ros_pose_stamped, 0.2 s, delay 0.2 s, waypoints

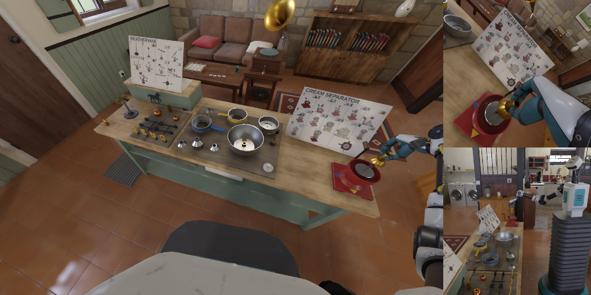R 527 -592 232, 2 -1 -100, 100 0 2, 11, tips 16 34 124, 24 60 125, 7 60 125, -10 43 56, -22 41 51. Base. Camera 72 6 733, 61 11 -79, 17 -99 -1
pose: {position: {x: 0.5268, y: -0.5917, z: 0.2324}, orientation: {x: 0.708, y: 0.706, z: 0.004, w: 0.010}}
gripper: {position: 0.0106}
thumb: {thumb_x: 0.0162, thumb_y: 0.0340, thumb_z: 0.1238}
index: {index_x: 0.0242, index_y: 0.0596, index_z: 0.1251}
middle: {middle_x: 0.0067, middle_y: 0.0596, middle_z: 0.1251}
ring: {ring_x: -0.0100, ring_y: 0.0434, ring_z: 0.0558}
little: {little_x: -0.0218, little_y: 0.0415, little_z: 0.0514}
base: {forward: 0.0000, left: 0.0000, turn_left: 0.000}

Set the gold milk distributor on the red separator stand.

pose: {position: {x: 0.5260, y: -0.5919, z: 0.2233}, orientation: {x: 0.708, y: 0.706, z: 0.004, w: 0.010}}
gripper: {position: 0.0000}
thumb: {thumb_x: 0.0187, thumb_y: 0.0538, thumb_z: 0.1160}
index: {index_x: 0.0219, index_y: 0.0488, index_z: 0.1211}
middle: {middle_x: 0.0060, middle_y: 0.0493, middle_z: 0.1204}
ring: {ring_x: -0.0103, ring_y: 0.0428, ring_z: 0.0559}
little: {little_x: -0.0213, little_y: 0.0410, little_z: 0.0518}
base: {forward: -0.0003, left: -0.0005, turn_left: -0.001}
